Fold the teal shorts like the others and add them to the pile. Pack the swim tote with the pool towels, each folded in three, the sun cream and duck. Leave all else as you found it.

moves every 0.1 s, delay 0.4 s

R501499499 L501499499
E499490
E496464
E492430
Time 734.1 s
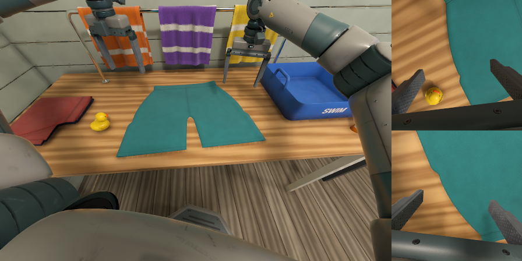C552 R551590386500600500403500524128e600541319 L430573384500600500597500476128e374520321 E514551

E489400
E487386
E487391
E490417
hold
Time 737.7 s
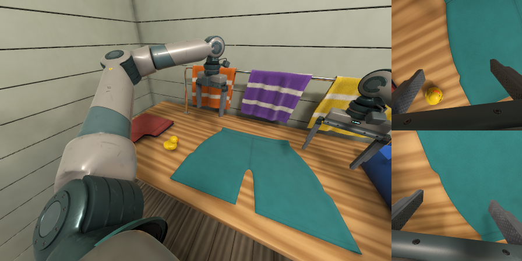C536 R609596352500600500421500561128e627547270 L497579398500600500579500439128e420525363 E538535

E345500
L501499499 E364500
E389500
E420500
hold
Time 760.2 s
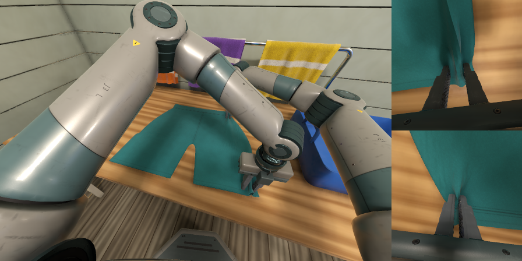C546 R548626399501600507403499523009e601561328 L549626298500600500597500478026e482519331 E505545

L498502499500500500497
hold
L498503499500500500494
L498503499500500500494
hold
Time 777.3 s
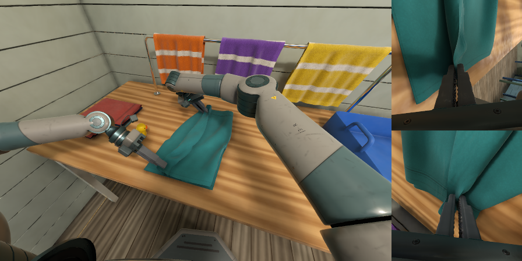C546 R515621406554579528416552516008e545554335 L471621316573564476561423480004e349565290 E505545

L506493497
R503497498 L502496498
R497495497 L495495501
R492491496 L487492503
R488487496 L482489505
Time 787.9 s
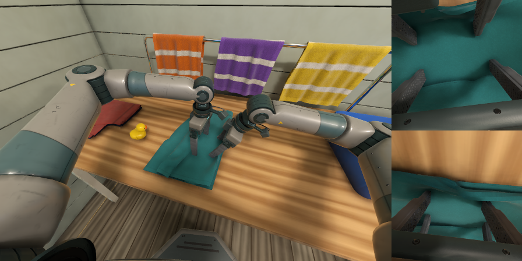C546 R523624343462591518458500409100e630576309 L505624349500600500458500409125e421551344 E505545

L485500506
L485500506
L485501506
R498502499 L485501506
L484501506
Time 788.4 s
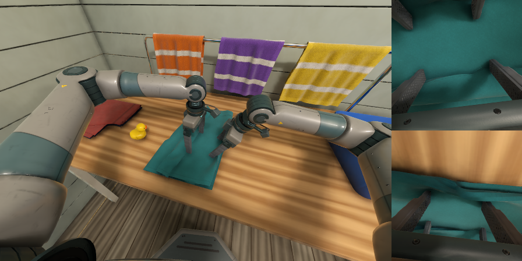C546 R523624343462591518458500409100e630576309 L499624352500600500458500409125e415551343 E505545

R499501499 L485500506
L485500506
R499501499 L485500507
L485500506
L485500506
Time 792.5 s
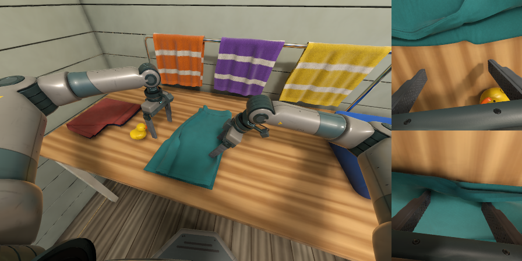C546 R523624343462591518458500409100e630576309 L460617367500600500459500409116e384550329 E505545

L536495453500497500500
L537496451500496500496
L537499452
L535501454499498500500
L532505458
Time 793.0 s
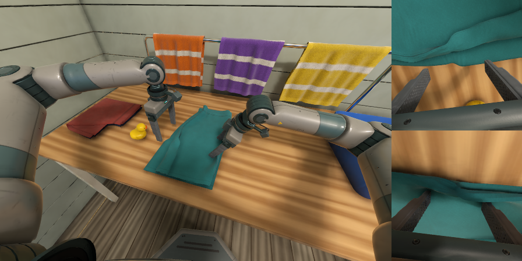C546 R523624344462591518458500409100e630576309 L471611351500600500463500407107e389545331 E505545

L528508462499499500497
L522509469
L517507477
L510504486
hold
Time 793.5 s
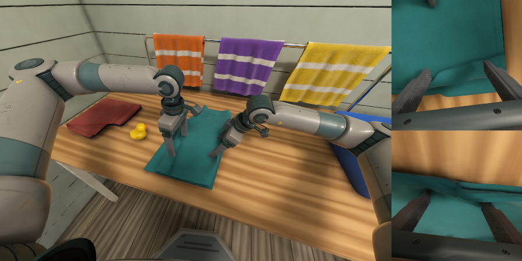C546 R523624344461591518458500409100e630576309 L486612333499600500465500406100e401544338 E505545

hold
hold
L497503499
L494508499500499499496e492503497
L490514499500498499500e488507496
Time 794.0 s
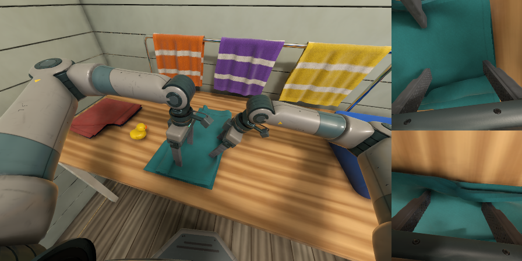C546 R523624344461591518458500409100e630576309 L490614327500600500466500406100e407545340 E505545

L488519500500497499500e486512496
L489520500500497500500
L490520500500497500500
L494517500
L496513500
hold
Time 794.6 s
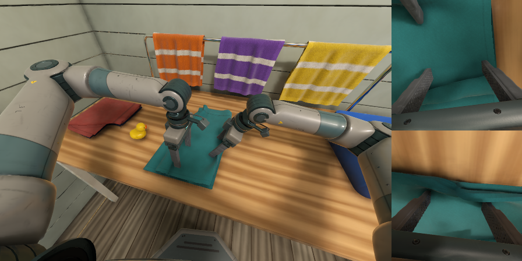C546 R523624344461591518458500409100e630576309 L487619327500600500468500405096e403548338 E505545

L499503500
L499500500500500500497
L499500500500500500496
hold
L500500499500500500503
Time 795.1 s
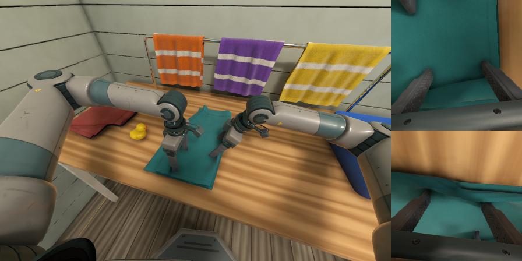C546 R523625344461591518458500409100e630576309 L485625327501600500470500405096e401552338 E505545

hold
hold
hold
hold
hold
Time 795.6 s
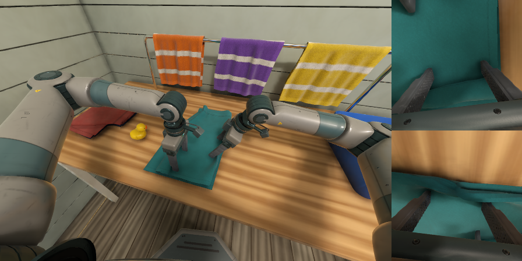C546 R523625344461591518458500409100e630576309 L485625327501600500470500405095e401552338 E505545

L500500500
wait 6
L500500499
L498500500
L495500501
L491500502
L489500503
L488500503
L488500503
L488501503
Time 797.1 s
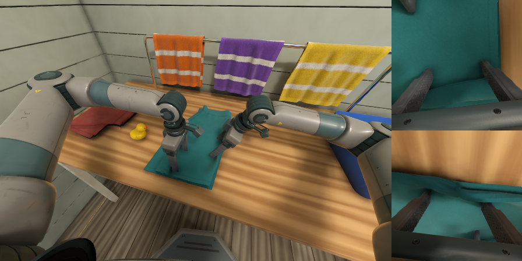C546 R523625344461591518458500409100e630576309 L484626327501600499470500405095e399552337 E505545

L488500503
L488500503
L488500503
L488501503
L488501503
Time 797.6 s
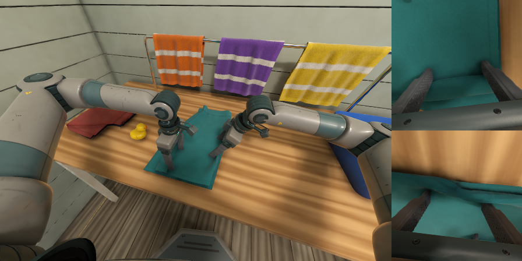C546 R523625344461591518458500409100e630576309 L479626329501600499470500405095e394553335 E505545

L488500503
L488500503
L488500503
L488500503
L489501503
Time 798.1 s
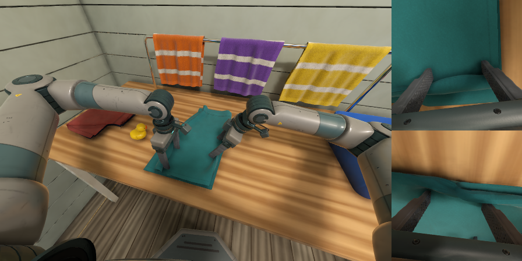C546 R523625344461591518458500409100e630576309 L475626330501600500470500405095e389553332 E505545

L489500503
L488500503
L488500503
L488501503
L488501503
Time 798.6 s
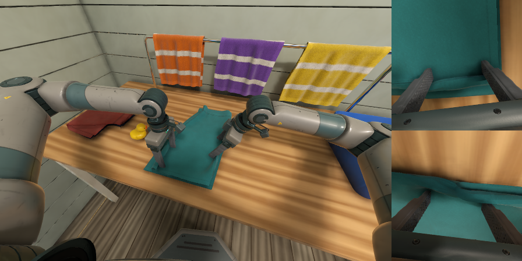C546 R523625344461591518458500409100e630576309 L470626332501600499470500405095e384553330 E505545

L488500503
L488500503
L488500503
L488501503
L488500503
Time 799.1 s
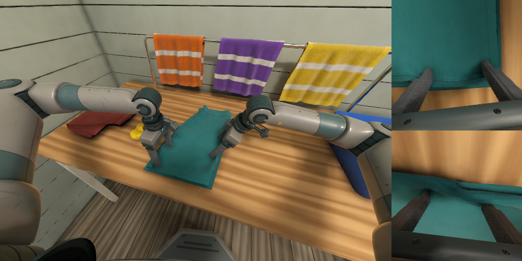C546 R523625344461591518458500409100e630576309 L465626333501600499470500405095e380554326 E505545

L488501503
L488500503
L488501503
L487500503
L488500503
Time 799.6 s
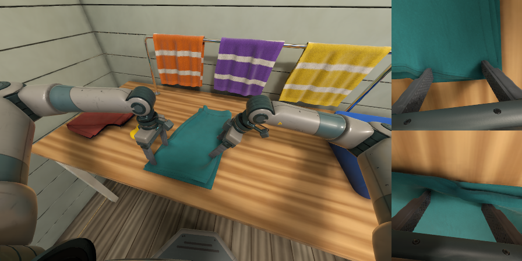C546 R523625344461590518458500409100e630576309 L460626335501600499470500405095e375554323 E505545

L489500503
L489500503
L489500502
L489500502
L491500502
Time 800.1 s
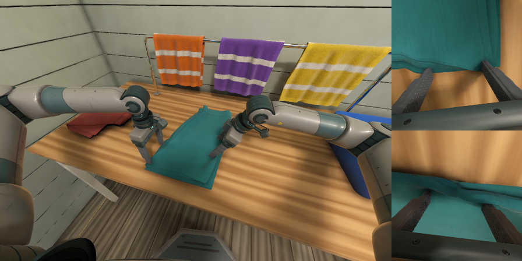C546 R523625344461591518458500409100e630576309 L455626336501600499470500405095e372554320 E505545

hold
hold
hold
hold
hold
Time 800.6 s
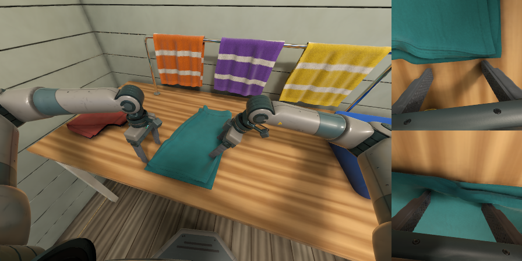C546 R523625344462591518458500409100e630576309 L451626338501600499470500405095e368555317 E505545

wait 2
R502491498498503499500 L500487500
R505480498496507499500 L501475501
R508468497494512499500 L501462502
R511463496492516499497 L502459503
R512468497492519499500 L503465506
